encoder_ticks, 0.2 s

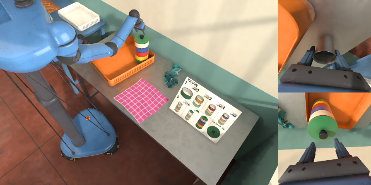R joints -21 50 61 0 -85 0, 744 35 337, 41 15 -90, -35 94 0, 60. L joints 29 -8 98 0 -70 0, 410 401 53, 30 17 -94, -49 87 0, 61. Torso joints 822. Base. Camera -77 -970 1298, 36 46 -81, 78 -63 -1
1813,2615,2740,2047,1086,2047,60,2383,1955,3161,2049,1254,2048,61,822,0,0,2048

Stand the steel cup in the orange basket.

1813,2620,2757,2048,1062,2047,60,2382,1955,3162,2049,1254,2048,54,822,0,0,2048
